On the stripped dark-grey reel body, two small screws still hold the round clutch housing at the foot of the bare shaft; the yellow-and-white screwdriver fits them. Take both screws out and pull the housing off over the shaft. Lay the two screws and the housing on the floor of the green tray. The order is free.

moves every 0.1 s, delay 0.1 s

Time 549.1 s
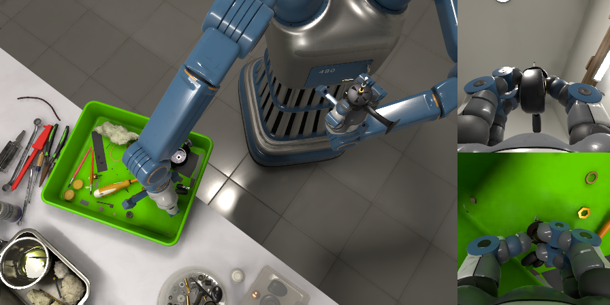C572 R461720293501599488448510584006t500485607i515513609m485514609e504628351 L558648324481402492423520440022t500523615i515478617m485478617e637674352

R499500500
hold
R499501501
R499502501
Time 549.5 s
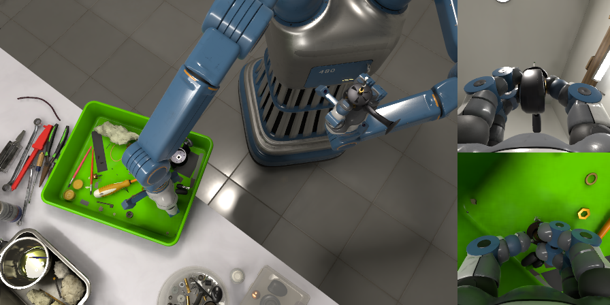C572 R461720293501599488448510584007t500485608i515514609m485514609e504628350 L558648324481402492423520440022t500523615i515478617m485478617e637674352

R500502500m500501500
R500502500
hold
Rt500503500i500498503m500498503
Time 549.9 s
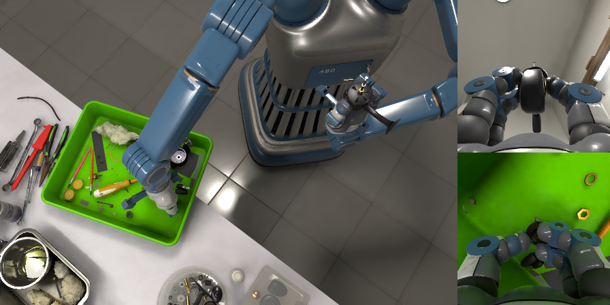C572 R461721293501599488448510585006t500485608i515513609m484513608e504628350 L558648324481402492423520440022t500523615i515478617m485478617e637674352

Rt500505500i500495503m500496503
Ri500495502m500495503
Rt500505500i500495501m501495501
Rt500501499i500501500m501500500
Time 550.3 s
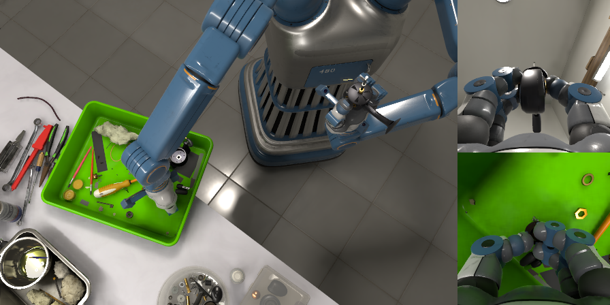C572 R460720293500599488448510585000t500488608i515509611m484509611e504628350 L558648324481402492423520440022t500523615i515478617m485478617e637674352

Rt500504497i500498499m501498499
Rt500506494i500495497m501495497
Rt500508493i500493496m500493496
Rt500506495
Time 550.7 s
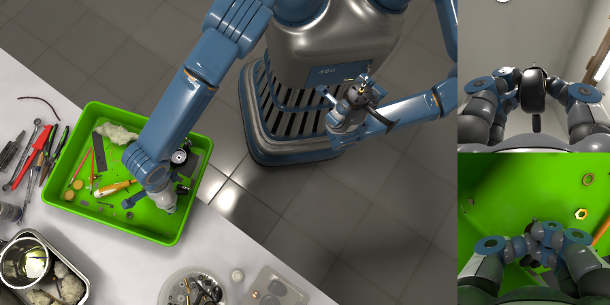C572 R461721293501599488448510585000t500493605i515505609m485505609e504628350 L558648324481402492423520440022t500523615i515478617m485478617e637674352

Rt500503499i500497499m500497499
Rt500500501i500500501m500500501
Rt500499503i500502502m501502502
hold
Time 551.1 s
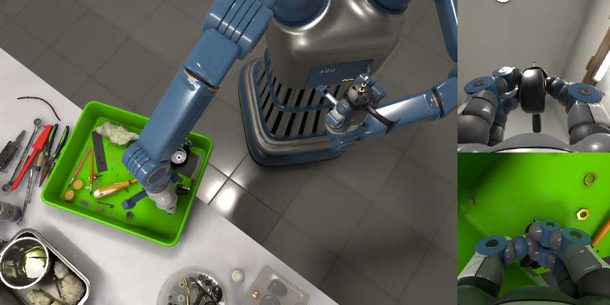C572 R461721293501599488448510584000t500493605i516504609m484504609e504628350 L558648324481402492423520440022t500523615i515478617m485478617e637674352

Rt500501500i499500500m501500500
R500501501t500504497i499497498m500497498
R500500501t500505496i499495497m500496497
R500498501i499496497
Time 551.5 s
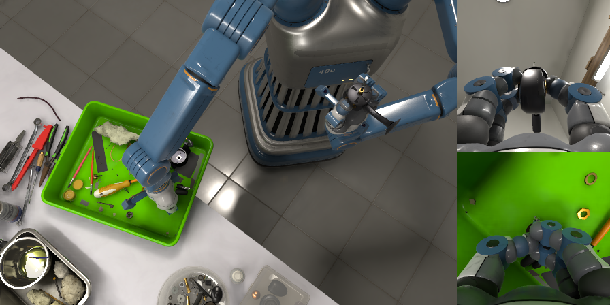C572 R461721293501599488448511584000t500494606i516505609m484505609e504628350 L558648324481402492423520440022t500523615i515478617m485478617e637674352

R500497500t500502499i499497499m501498499
R499496500i499498499
R499496501t500501500
R500496501t500500501i499500499m501499499
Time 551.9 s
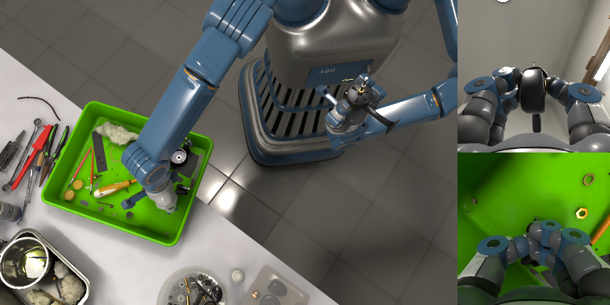C572 R461720293501599488448510585000t500494606i516505610m484505610e504628351 L558648324481402492423520440022t500523615i515478617m485478617e637674352

R501496500m501500500
R500495500
R500496500t500501499i499498499m501498499
hold
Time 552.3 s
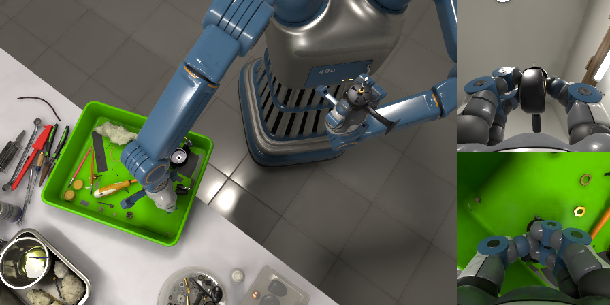C572 R461718293501599488448510585000t500494607i516506610m484506610e504627351 L558648324481402492423520440022t500523615i515478617m485478617e637674352

R500499501t500499500i499499500m501499500
Rt500499501i499500500m501500500
Rt500499501
hold
hold
hold
R500499500
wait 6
R499500501500498500500
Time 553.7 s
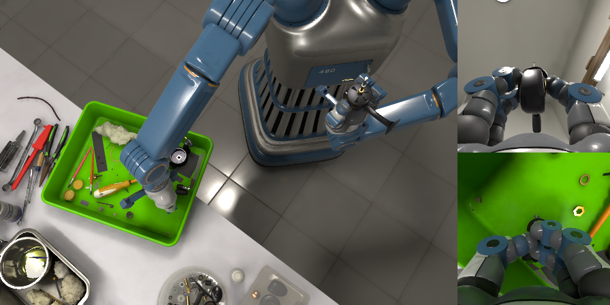C572 R461718293501599488448510584000t500493607i516506611m484506611e505626351 L558648324481402492423520440022t500523615i515478617m485478617e637674352

R498500501500496500500
R497500502501494500500
R496499502501491500500
R495498502501488500500
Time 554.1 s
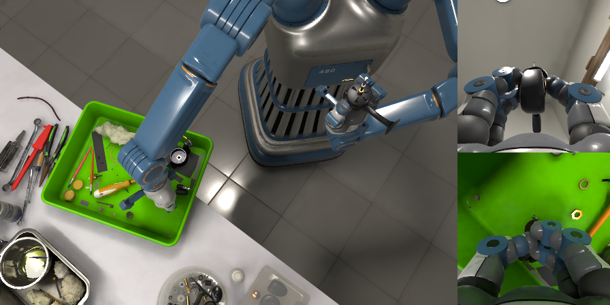C572 R460718294502599489441510580000t500493607i516506611m484506611e504627351 L558648324481402492423520440022t500523615i515478617m485478617e637674352

R494498503501487500500
R493498503502486500500
R493498503502486500500
R494500503501486500500
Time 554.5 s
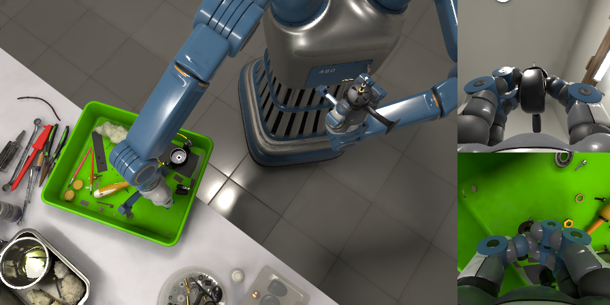C572 R457717295503600492426508567000t500493607i516506611m484506611e500628352 L558648324481402492423520440022t500523615i515478617m485478617e637674352

R494500503501487500500
R493500502502487500500
R494501503502486500500
R493501503501486500500
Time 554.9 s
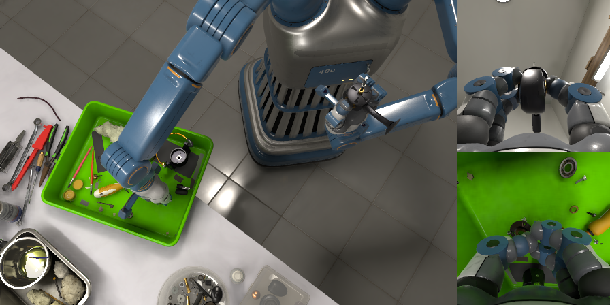C572 R454717296505600495414507550000t500493607i516506611m484506611e497631352 L558648324481402492423520440022t500523615i515478617m485478617e637674352

R494500503501487500500
R495503502501490500500
R497505501501493500500
R498506501501496500500
